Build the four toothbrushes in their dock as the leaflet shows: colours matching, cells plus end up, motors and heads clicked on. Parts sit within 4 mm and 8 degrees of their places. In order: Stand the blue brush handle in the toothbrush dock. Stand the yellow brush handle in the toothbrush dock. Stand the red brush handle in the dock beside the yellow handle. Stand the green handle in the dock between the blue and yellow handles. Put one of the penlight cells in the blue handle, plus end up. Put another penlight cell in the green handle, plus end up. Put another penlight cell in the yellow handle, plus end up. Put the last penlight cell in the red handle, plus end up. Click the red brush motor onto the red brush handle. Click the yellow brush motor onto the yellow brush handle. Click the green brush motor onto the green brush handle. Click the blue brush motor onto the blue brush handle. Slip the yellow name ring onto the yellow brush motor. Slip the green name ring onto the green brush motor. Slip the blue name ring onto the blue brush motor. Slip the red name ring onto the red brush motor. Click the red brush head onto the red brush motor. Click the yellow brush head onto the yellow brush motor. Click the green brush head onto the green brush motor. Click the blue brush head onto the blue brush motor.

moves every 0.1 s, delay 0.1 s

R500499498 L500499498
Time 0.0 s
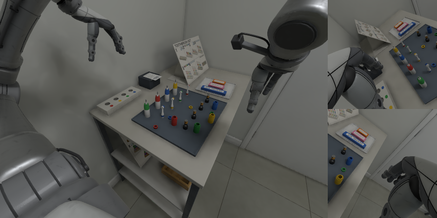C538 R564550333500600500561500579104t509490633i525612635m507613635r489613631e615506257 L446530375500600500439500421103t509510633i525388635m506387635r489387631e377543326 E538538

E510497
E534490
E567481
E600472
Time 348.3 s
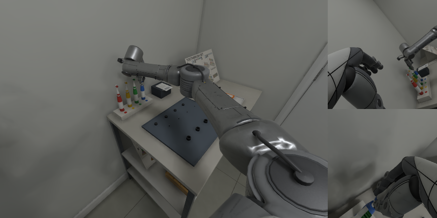C537 R460589451493599511526491596005t517538633i526559635m507559635r489546560e525548361 L382542305521575563471566430103t509510633i525388635m506387635r489387631e370604236 E468537

Rt499517494i498490496m499492496
R501500499t499517494
Rt499517494
Rt499517494
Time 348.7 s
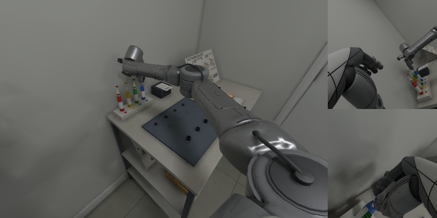C537 R460589451493599511526492596004t517539633i526559635m506558635r489546560e525548361 L382542305521575562471566430103t509510633i525388635m506387635r489387631e370604236 E468537

R502500499t499517494
Rt499517494
Rt499517494
R501499499t498517494
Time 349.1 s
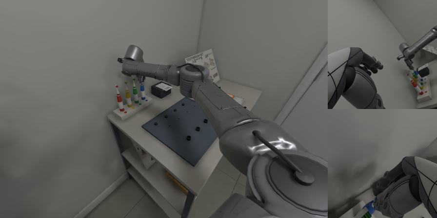C537 R460589451493599510526492596004t517539633i526559635m506558635r489546560e525548361 L382542305521575562471566430103t509510633i525388635m506387635r489387631e370604236 E468537

R502496499t498517494i497490496
R502493499t498514495i497492497m500494497
R501493499t497510496i498493497m501496498
R501496498t497510496
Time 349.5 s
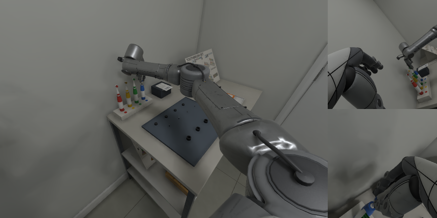C537 R460587451493599510526492596005t517538633i526560635m506558635r489546560e525547361 L382542305521575562471566430103t509510633i525388635m506387635r489387631e370604235 E468537

Rt497511496
Rt497512496i498494498
Rt497512496
Rt497512496
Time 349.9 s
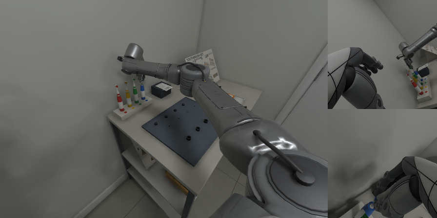C537 R460587451493599510526492596005t517538633i526559635m507559635r489546560e525547361 L382542305521575562471566430103t509510633i525388635m506387635r489387631e370604235 E468537

R501499499500499499500t497511496
R501500499500498498500t497511496
R501501499500498497500t497511496
R500501499500499497500t497511496
